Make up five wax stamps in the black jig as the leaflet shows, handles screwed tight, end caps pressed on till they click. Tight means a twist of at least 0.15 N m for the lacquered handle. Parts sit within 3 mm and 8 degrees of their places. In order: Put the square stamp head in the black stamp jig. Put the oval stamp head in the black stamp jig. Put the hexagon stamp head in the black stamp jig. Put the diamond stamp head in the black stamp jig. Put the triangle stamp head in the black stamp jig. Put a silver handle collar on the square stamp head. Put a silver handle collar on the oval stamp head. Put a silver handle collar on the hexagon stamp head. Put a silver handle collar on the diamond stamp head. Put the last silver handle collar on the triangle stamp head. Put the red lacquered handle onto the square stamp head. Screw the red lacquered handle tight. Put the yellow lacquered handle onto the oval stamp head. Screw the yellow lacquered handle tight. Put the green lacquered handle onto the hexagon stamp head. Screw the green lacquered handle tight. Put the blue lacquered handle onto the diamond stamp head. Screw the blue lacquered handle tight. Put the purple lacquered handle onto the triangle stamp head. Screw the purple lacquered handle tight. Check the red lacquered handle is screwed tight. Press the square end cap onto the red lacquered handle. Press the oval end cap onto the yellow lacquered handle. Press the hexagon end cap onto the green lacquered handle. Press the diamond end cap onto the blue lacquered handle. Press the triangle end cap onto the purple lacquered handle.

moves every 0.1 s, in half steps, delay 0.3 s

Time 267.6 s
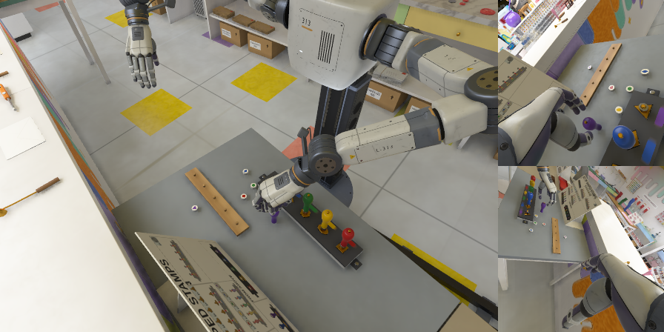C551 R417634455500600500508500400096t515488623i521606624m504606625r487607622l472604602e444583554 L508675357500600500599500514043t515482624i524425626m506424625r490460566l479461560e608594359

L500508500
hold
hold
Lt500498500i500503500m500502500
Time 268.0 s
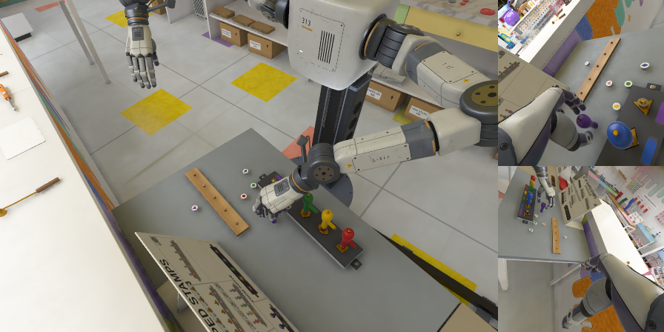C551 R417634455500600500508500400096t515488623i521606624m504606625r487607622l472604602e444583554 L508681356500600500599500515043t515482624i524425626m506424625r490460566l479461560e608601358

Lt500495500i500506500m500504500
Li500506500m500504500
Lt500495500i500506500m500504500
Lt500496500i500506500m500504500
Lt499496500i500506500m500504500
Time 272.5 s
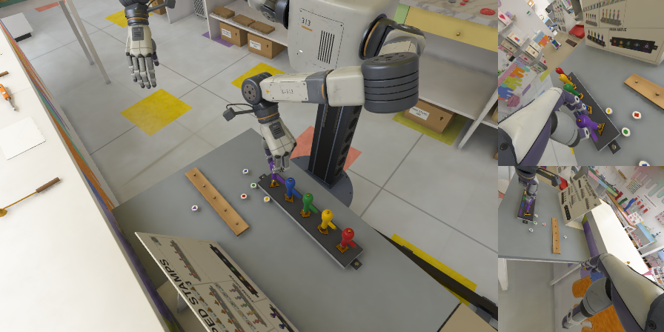C551 R417634455500600500508500400096t515488623i521606624m504606625r487607622l472604602e444583554 L509669386499600501450499586020t515472625i525439626m506437625r490457555l478458551e561589368

L500504500
L500504500
hold
hold
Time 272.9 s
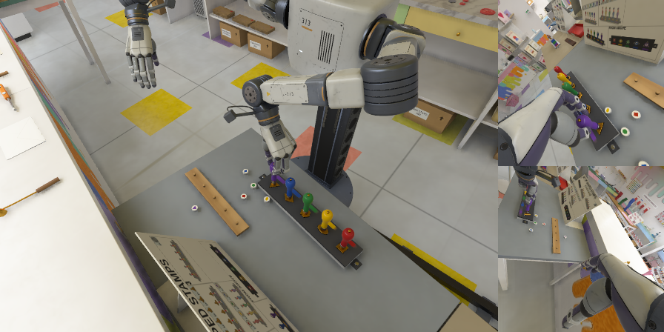C551 R417634455500600500508500400096t515488623i521606624m504606625r487607622l472604602e444583554 L509671386498600501450498586020t515472625i525439626m506437625r490457555l478458551e561590368

L500504500
L500506500501504502500
L500506500501528502500
L499506498500556500500
L499506498500582500500e544484486
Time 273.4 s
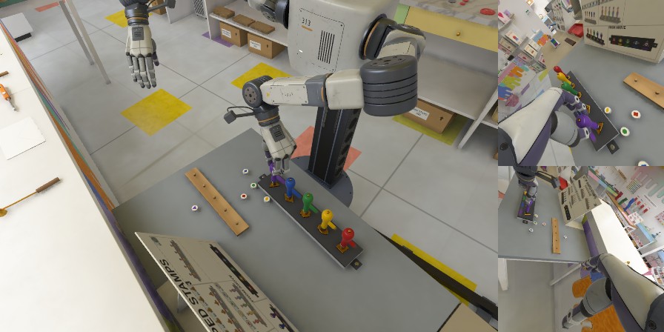C551 R417634455500600500508500400096t515488623i521606624m504606625r487607622l472604602e444583554 L509671386498600501450498587020t515472625i525439626m506437625r490457555l478458551e560590368

L499504498500600500500
L499504498500610500500e583488477
L499504498500612500500
L500506500500612500500e604502477
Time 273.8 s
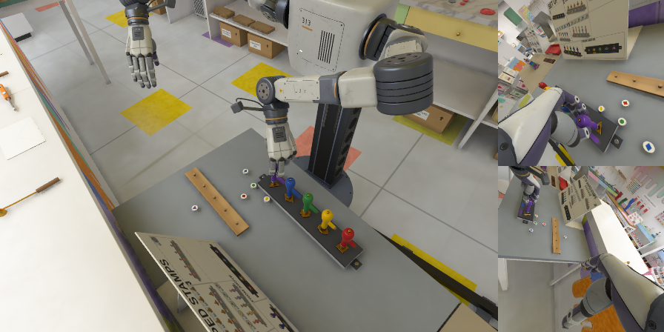C551 R417634455500600500508500400096t515488623i521606624m504606625r487607622l472604602e444583554 L509671386498600502492498600019t515473625i525439626m506437625r490457555l478458551e566588366

L500506500500610500500
L500504500501608502500e597504493
L500506500501600502500
L500506500501584502500
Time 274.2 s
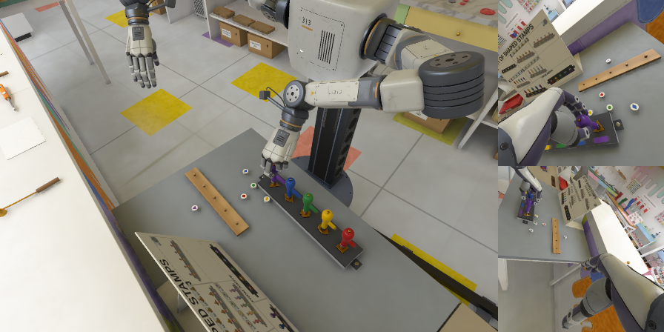C551 R417634455500600500508500400096t515488623i521606624m504606625r487607622l472604602e444583554 L509671386501600503566497575019t515473625i525439626m506437624r490457555l478458551e584587361

L500504500501562502500e517470511
L499504498500550500500
L499506498500548500500
L499506498500546500500t503482495i497511496m500505498e495490504
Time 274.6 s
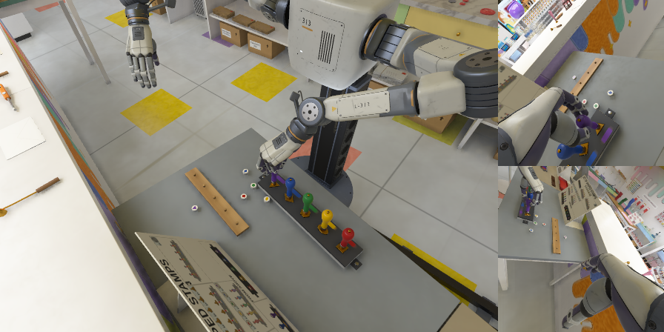C551 R417634455500600500508500400096t515488623i521606624m504606625r487607622l472604602e444584554 L509671386502600502597498525019t516473625i525439626m506437624r490457555l478458551e600586361

L499504496500546500500e510530488
L499506498502548499500e523566475
L499506498503550501500
L501506497501550502500t500482495
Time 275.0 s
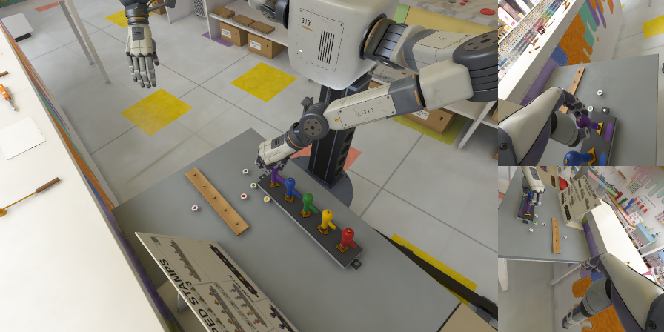C551 R417634456500600500508500400096t515488623i521606624m504606625r487607622l472604602e444583554 L508671386503600501599498487020t516473625i524439626m506437624r490457555l478458551e599579363

L500504500500558500500
L500506500500572500500
L500506500502586499500e462548490
L500506500502596499500
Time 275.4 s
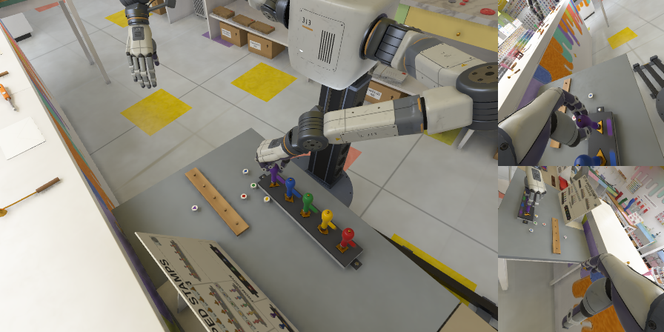C551 R417634455500600500508500400096t515488623i521606624m504606625r487607622l472604602e444583554 L509671386502600500590498457020t517473625i524439626m506438624r490457555l478458551e602592359

L500506500502608499500e419530499
L500506500500612500500
L500506500500612500500e402516512
L500506500500612500500
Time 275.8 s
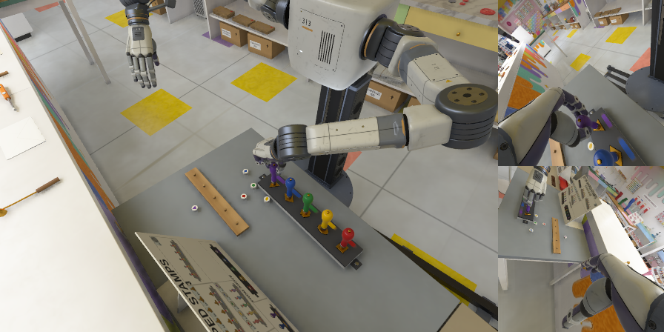C551 R417634455500600500508500400096t515488623i521606624m504606625r487607622l472604602e444584554 L509671386502600499544498410020t516473625i524439626m506437624r490457555l478458551e595602357

L500504500499612498500e404504524
L499506498499612498500t499482495m500504499e412498527
L499506498499614498500
L502506499499612498500e441492525
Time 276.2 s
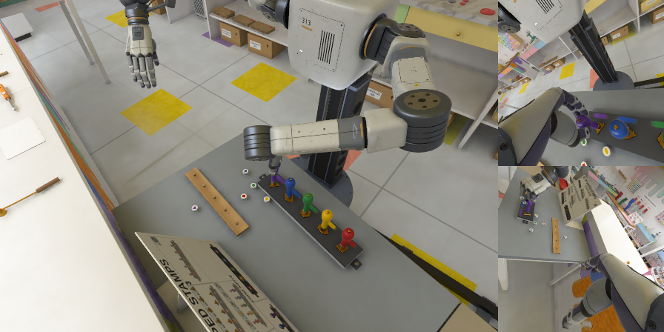C551 R417634455500600500508500400096t515488623i521606624m504606625r487607622l472604602e444583554 L509671386500600498466498406020t516473625i524439626m506437624r490457555l478458551e577605359

L502506499499608498500
L500504500499572498500
hold
L500506500500506500500
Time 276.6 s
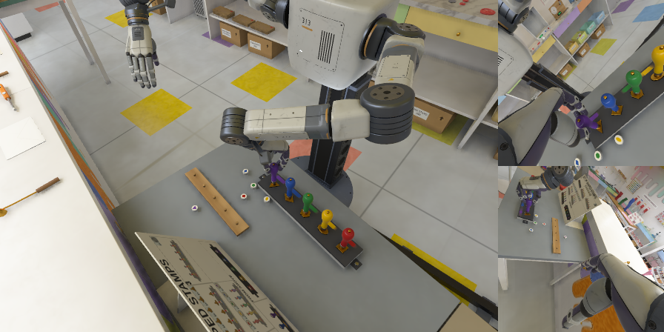C551 R417634455500600500508500400096t515488623i521606624m504606625r487607622l472604602e444583554 L509671386498600498409498458020t514472624i524439625m506437625r490457555l478458551e562604364

Le497492503
hold
L498504501
Lt502486496i498509497
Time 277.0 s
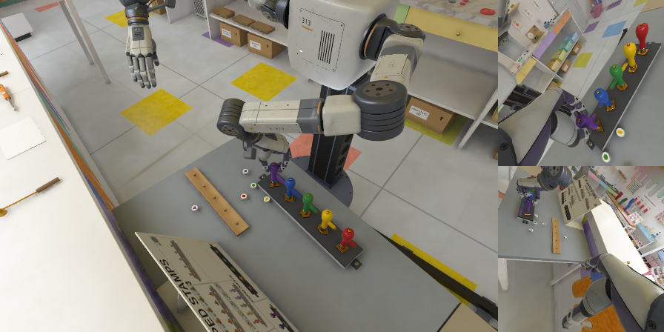C551 R417634455500600500508500400096t515488623i521606624m504606625r487607622l472604602e444583554 L509671386498600498402498479020t514472624i524439625m506437625r490457555l478458551e559603365

Lt501495499i499503499m500502499
Lt500501500i500499500m500499500
Lt500503500i500497500m500497500
Lt500504500i500495500m500495500
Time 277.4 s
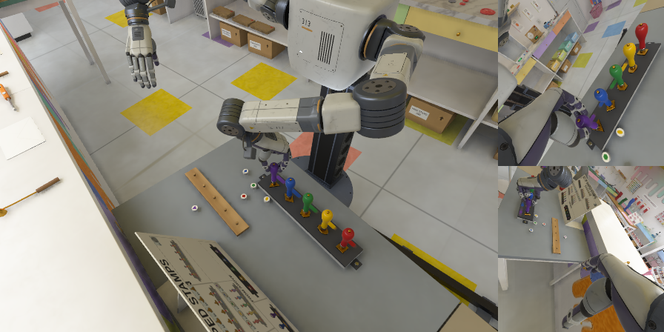C551 R417634455500600500508500400096t515488623i521606624m504606625r487607622l472604602e444584554 L509671386498600498402498479020t514472624i524439625m506437625r490457555l478458551e559602366

Lt500505500i500490500m500493501r500501502l500501501
L500500500t500502500i500492500m500495501r500502506l501502505
Lt501500500i500496500m500498500r500502505l501502504
Lr500501507l501502506
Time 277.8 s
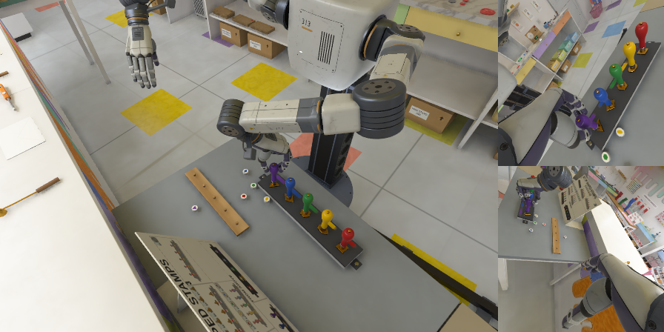C551 R417634455500600500508500400096t515488623i521606624m504606625r487607622l472604602e444584554 L509672386498600498402498479028t514477625i524435626m506433625r490457556l478458551e559602366

L500500500500492500500r500501505
L500500500500478500500r500501504l500500504
L499500498502444499500l500500502
L499500498503410501500r500500501e541514479
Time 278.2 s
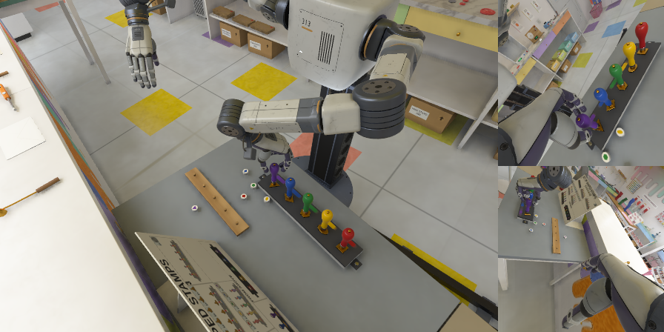C551 R417634455500600500508500400096t515488623i521606624m504606625r487607622l472604602e444584554 L509672386498600498402498479033t515477625i524429626m506430625r490459563l479461557e559602366

L501500497503392501500
L501500497503386501500e573508472
L502500499504386501500
L500498500503384501500e596494476
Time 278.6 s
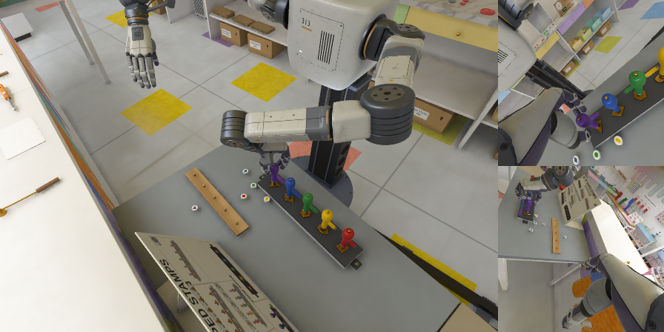C551 R417634455500600500508500400096t515488623i521606624m504606625r487607622l472604602e444583554 L509672386499600498423498436033t515477625i524429626m506430625r490460566l479461559e563604364

L500498500503386501500
L500498500501386502500e600488487
L500498500501386502500
L501498502501388502500e590470502
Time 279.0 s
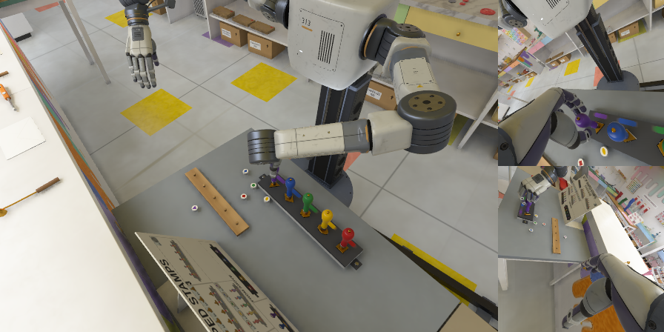C551 R417634455500600500508500400096t515488623i521606624m504606625r487607622l472604602e444583554 L509672386500600499494499400033t515477625i524429626m506430625r490460566l479461559e579605358

L501498502501404502500
L501498502501418502500e542454510
L499500503499428503500
L499500503499436503500
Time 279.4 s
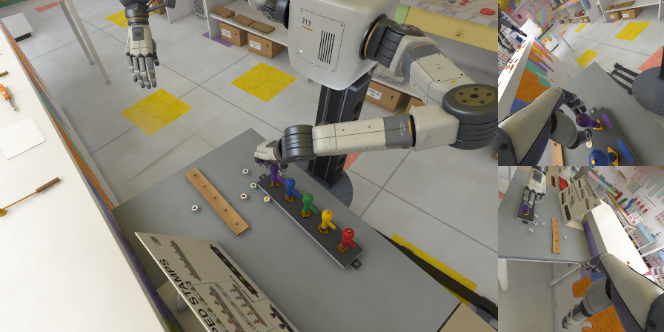C551 R417634455500600500508500400096t515488623i521606624m504606625r487607622l472604602e444583554 L509672386501600500568499427033t515477625i524429626m506430625r490460566l479461559e598602357

L501500502500442500500e498454513
L501500502502446499500e502482506
L501500502502448499500e508514497
L500500500500442500500e509546488
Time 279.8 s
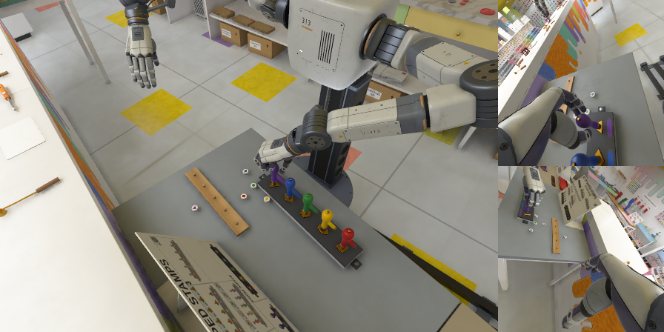C551 R417634455500600500508500400096t515488623i521606624m504606625r487607622l472604602e444583554 L509672386500600500595500469033t515477625i524429626m506430625r490460566l479461559e604591360

L498500501498428501500e500568483
L497498499498416501500e476558487
L497500499500404500500
L496500499500392500500
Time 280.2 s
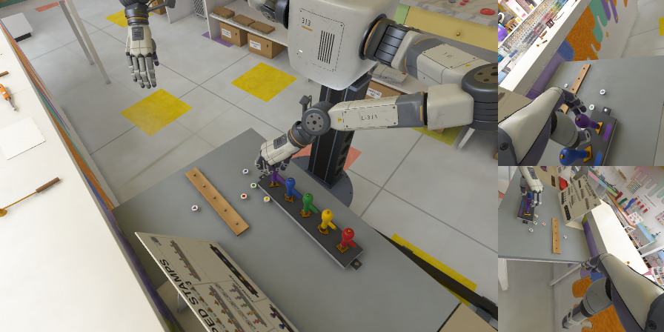C551 R417634455500600500508500400096t515488623i521606624m504606625r487607622l472604602e444583554 L509672387501600501600499502033t515477625i524429626m506430625r490460566l479461559e605592359

L496500499498386501500e386502503
L498500501499386498500
L498500501499386498500e382504519
L498502501499386498500e389502527
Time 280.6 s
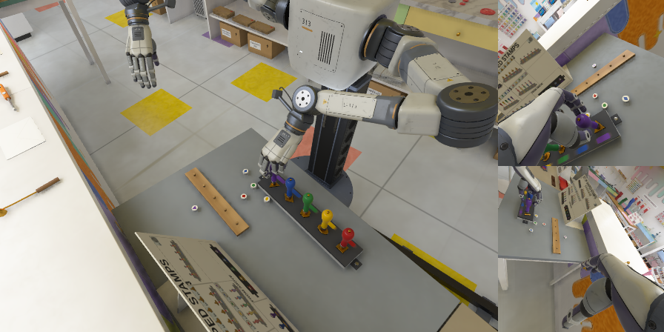C551 R417634455500600500508500400096t515488623i521606624m504606625r487607622l472604602e444584554 L509672386500600501570500572033t515477625i524429626m506430625r490460566l479461559e595601357

L500502500499386496500e398474537
L501500502501388496500e409440548
L500498500499418496500e438442539
L500496500499460498500
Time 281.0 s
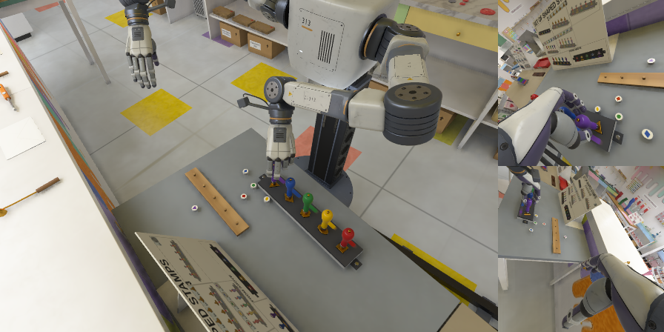C551 R417634455500600500508500400096t515488623i521606624m504606625r487607622l472604602e444583554 L508672386498600501495499600033t515477625i524429626m506430625r490460566l479461559e572602361

L502500499
hold
hold
hold
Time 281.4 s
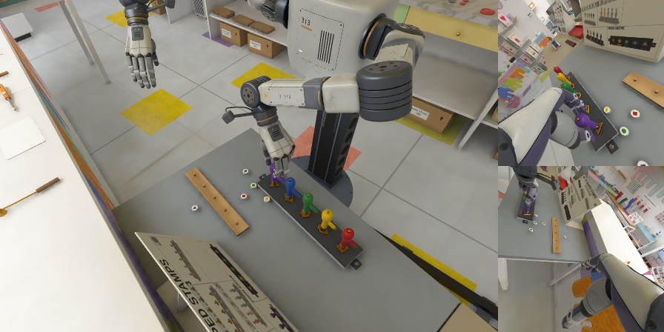C551 R417634455500600500508500400096t515488623i521606624m504606625r487607622l472604602e444583554 L508671386500600500450500586033t515477625i524429626m506430625r490460566l479461559e559593367

Lt500494500i500506500m500504500
hold
Li500506500m500504501
L500500500t500495500i500504500m500504500
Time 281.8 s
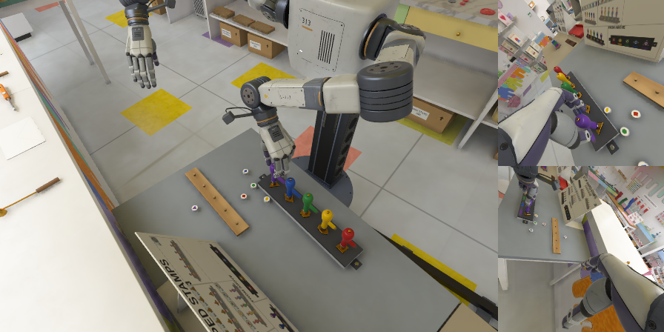C551 R417634455500600500508500400096t515488623i521606624m504606625r487607622l472604602e444583554 L509672386500600500450500587033t515477625i524429626m506430625r490460566l479461559e559593367

Lt500498500i500501500m500501500
Lt500493498i499503499m500502499r500500499l500500499
Lt501488496i499506498m500505498r500500497l501500497
Lt501486496i499507498m500507497
L500500500500508500500r500500497l501499497
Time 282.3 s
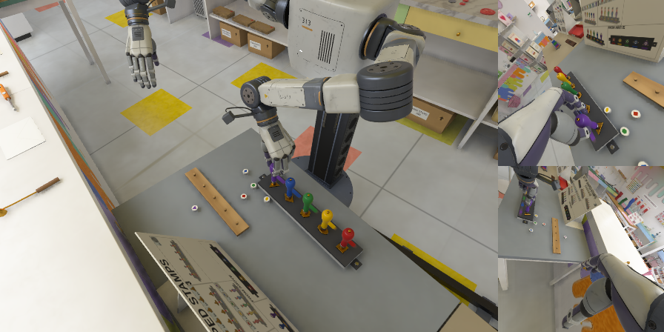C551 R417634455500600500508500400096t515488623i521606624m504606625r487607622l472604602e444583554 L509672386500600500450500587023t515472625i524435626m506433626r490460566l479461559e559593367

L501502502500532500500t501487496i499508498m500508497r500500497l501499497
L501502502500560500500e527484492
L501502502500586500500i499507498r500500497l500500498
L501502502500602500500e568480477
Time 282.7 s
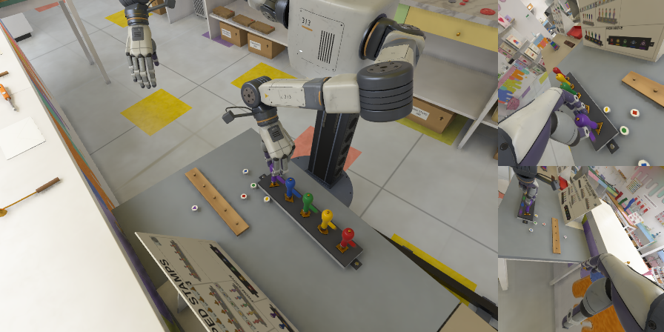C551 R417634455500600500508500400096t515488623i521606624m504606625r487607622l472604602e444583554 L508672386500600500452500588020t515470624i524436625m506434625r491460563l479461556e559593367

L502502499500608500500t500485496r499500497l500500498
L502502499500612500500r499499498e603490473
L503502501503610501500l500499498
L503502501503608501500r500499499e617506481
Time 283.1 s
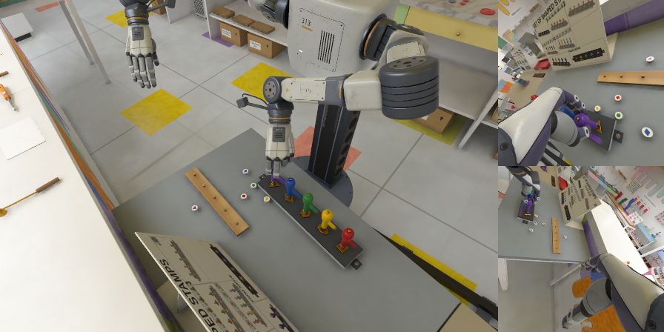C551 R417634455500600500508500400096t515488623i521606624m504606625r487607622l472604602e444583554 L508672387500600500516500599020t516470624i524437625m506434625r491460559l479460554e568590365

L502502499501608502500r500499499l500499499e604502492
L501502497501602502500
L501502497501582502500
L499502498503562501500r500499499l500499500e517468511
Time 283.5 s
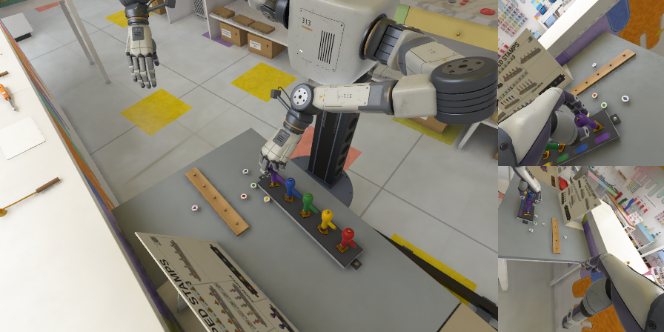C551 R417634455500600500508500400096t515488623i521606624m504606625r487607622l472604602e444583554 L509672387501600500582499558019t516470624i524437625m506434625r490459557l479459552e590589360

L499502498502550499500
L499502498500550500500e480446520
L499502498500546500500e487472511
L499502496500542500500e506518494
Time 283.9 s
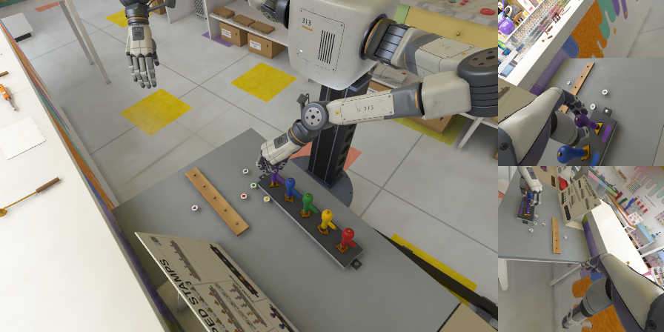C551 R417634455500600500508500400096t515488623i521606624m504606625r487607622l472604602e444583554 L509672387500600500599500510019t516470624i524437625m506434625r490458557l478459551e601585361

L499502496500540500500e528560477
L501502497500540500500
L501502497500542500500
L499502498500550500500
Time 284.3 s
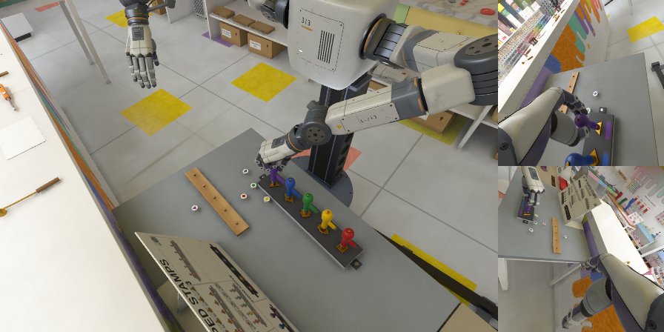C551 R417634455500600500508500400096t515488623i521606624m504606625r487607622l472604602e444583554 L509672387501600500596499474019t516470624i524437625m506434625r490458556l478458551e600581363

L499502498500566500500
L499502498502582499500
L501502497502596499500e440542492
L499502498500606500500
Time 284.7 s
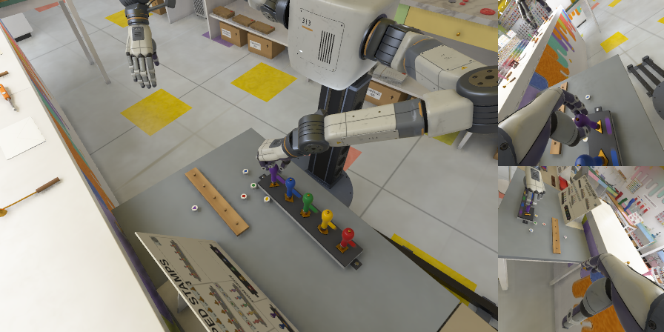C551 R417634455500600500508500400096t515488623i521606624m504606625r487607622l472604602e444583554 L509672387500600500582499443020t516470624i524437625m506434625r490458556l478458551e603594359

L498502501500612500500e406520504
L498502501500612500500
L497502499499612498500e398510518
L499502498499612498500e404500524
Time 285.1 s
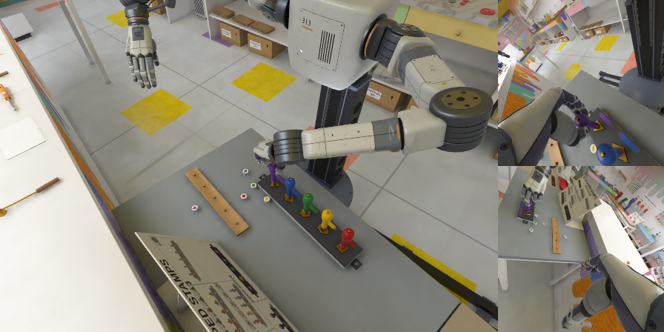C551 R417634455500600500508500400096t515488623i521606624m504606625r487607622l472604602e444583554 L509672386500600500527500404019t516470624i524437625m506434625r490458556l478458551e593603357

L499502498497612499500
L500502500497610499500e421496528
L498502501497612499500
L497502499497610497500e440488528
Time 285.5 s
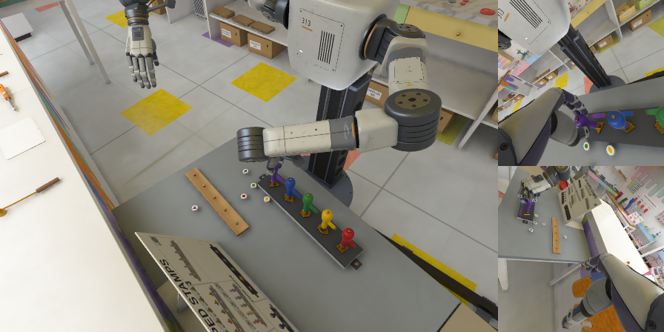C551 R417634455500600500508500400096t515488623i521606624m504606625r487607622l472604602e444583554 L509672386499600501450500414019t516470624i524437625m506434625r490458556l478458551e573605360

L499502498497576497500
L500502500497534499500
hold
hold
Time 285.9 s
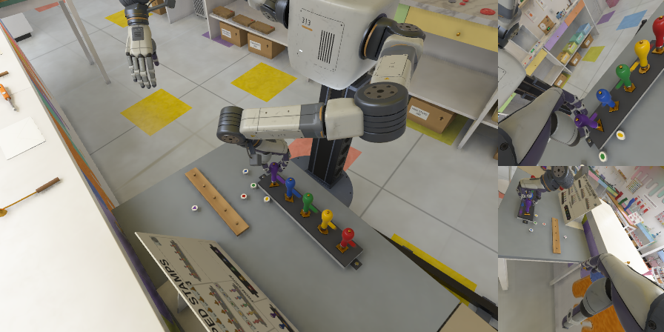C551 R417634455500600500508500400096t515488623i521606624m504606625r487607622l472604602e444583554 L509672386500600501404500473019t516470624i524437625m506434625r490458556l478458551e560604365

L499502498t500488496i499506498r500499500
Lt500495499i499502499m500503499
Lt500501500i500499500m500499500r500501500
Lt500503500i500497500m500497500r500501500
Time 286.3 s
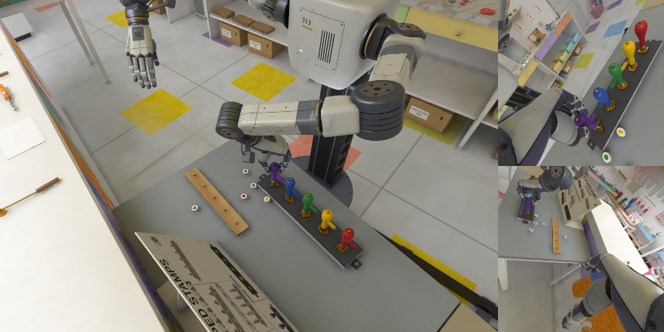C551 R417634455500600500508500400096t515488623i521606624m504606625r487607622l472604602e444583554 L509672386500600501402500479019t516470624i524437625m506434625r490458556l478458551e558603366

Lt500504500i500495500m500495500
Lt500505500i500493500m500494500r500500503l501502502
Lm500498500r500501504l500501503
L500498500i500497500r500503504l501502505
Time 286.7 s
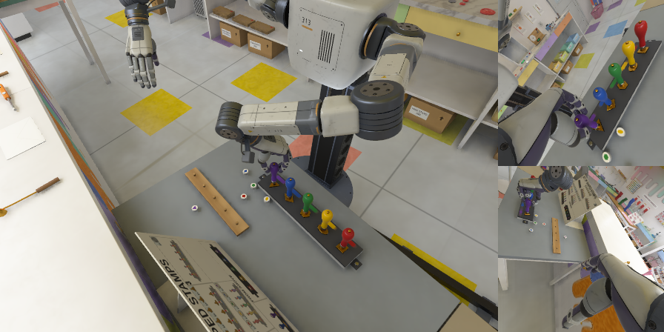C551 R417634455500600500508500400096t515488623i521606624m504606625r487607622l472604602e444583554 L509672386500600501402500479024t516473624i524435625m506432625r490458556l478458551e558603366

Lr500501506l500501504
L500500500500492500500t499501500
L500500500500480500500l500500502
L500500500500448500500r500500502l500500502e518502491
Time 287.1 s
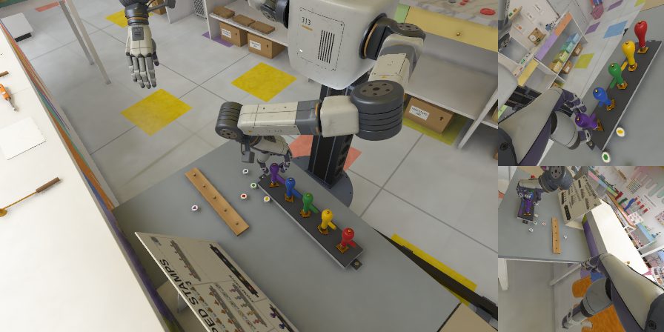C551 R417634455500600500508500400096t515488623i521606624m504606625r487607622l472604602e444583554 L509672386500600500402500479033t516477624i524429625m506429625r490460560l478460554e558603366

L502500499500414500500
L501498497500390500500e559506475
L502498499500386500500l501500501
L502498499500386500500e583502472
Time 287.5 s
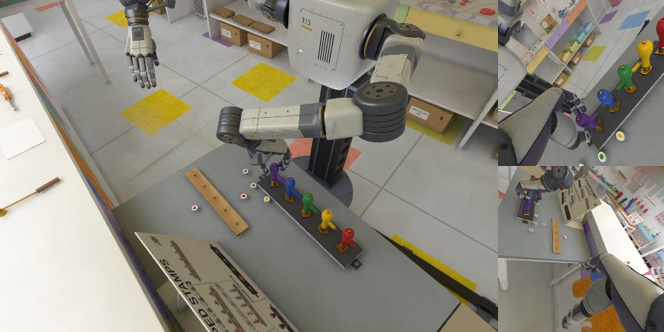C551 R417634455500600500508500400096t515488623i521606624m504606625r487607622l472604602e444583554 L509672386500600500411500455034t515477624i524429625m506429625r490460565l478460558e559604365

L503498501500386500500
L503498501501384502500e605490479
L501498502501386502500
L500498500501386502500e600480494
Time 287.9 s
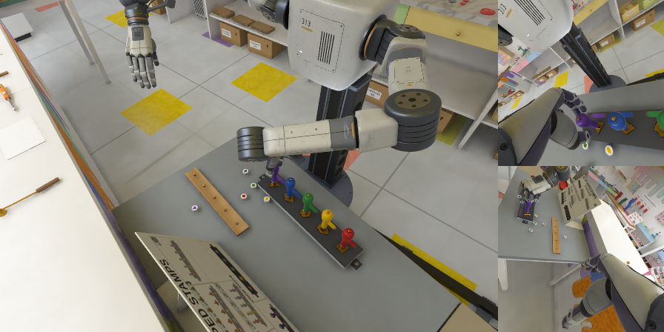C551 R417634455500600500508500400096t515488623i521606624m504606625r487607622l472604602e444584554 L509672386501600499472500404034t515477624i524429625m506429625r490460566l479461559e573605360

L500498500501386502500
L501498502501396502500e570462507
L501498502501412502500
L499500503499420503500e516422520
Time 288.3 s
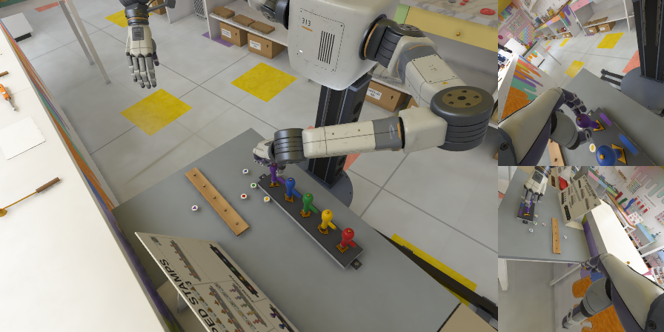C551 R417634455500600500508500400096t515488623i521606624m504606625r487607622l472604602e444584554 L509672386501600499541499409034t515477624i524429625m506429625r490460566l479460559e593602357

L499500503499432503500
L499498503501448502500
L501498502502454499500e483450517
L501500502502456499500e495486504
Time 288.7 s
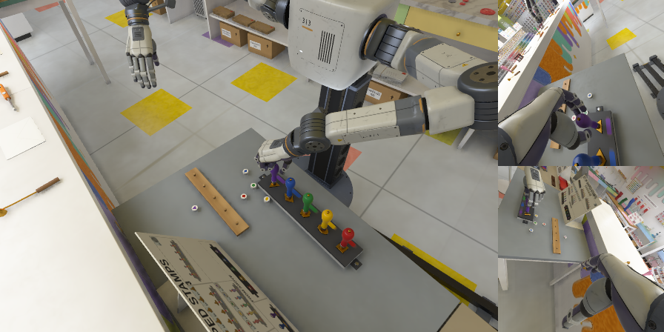C551 R417634455500600500508500400096t515488623i521606624m504606625r487607622l472604602e444583554 L509672386500600500592499461034t515477624i524429625m506429625r490460566l479460559e603592359

L500500500500456500500e509526490
L500502500499442498500e516562479
L497500499499424498500e504582475
L497500497498408501500e480588475
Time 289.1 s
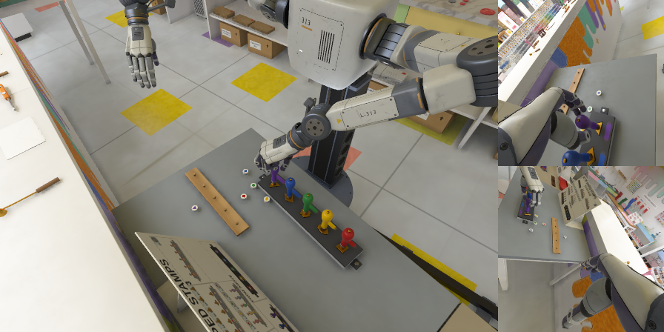C551 R417634455500600500508500400096t515488623i521606624m504606625r487607622l472604602e444583554 L509672387500600501600500493034t515477624i524429625m506429625r490460566l479460559e601581363

L497498497499396503500
L497500499498390501500
L496500501499386498500
L497500503499384498500e373494520
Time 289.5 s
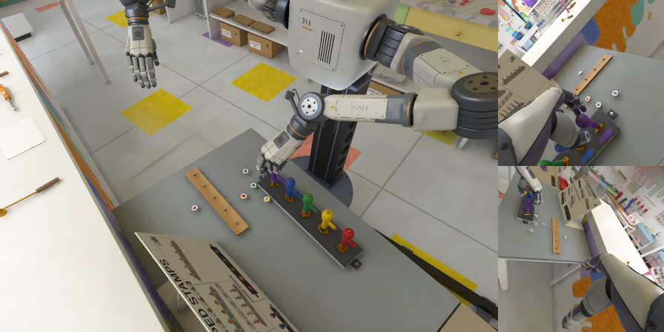C551 R417634455500600500508500400096t515488623i521606624m504606625r487607622l472604602e444583554 L509672386501600501588499548034t515477624i524429625m506429625r490460566l479460559e601596358

L498502501499386498500e384492527
L500500500499384498500e393490534
L501502502501384496500e404470541
L500500500499398496500e422456543
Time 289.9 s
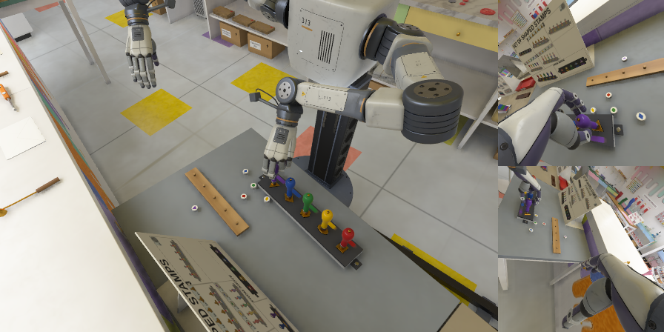C551 R417634455500600500508500400096t515488623i521606624m504606625r487607622l472604602e444583554 L509671386499600501526499597034t515477624i524429625m506429625r490460566l479460559e580599359

L498498501499440496500
L501500502501480497500
L502500499502496499500
hold
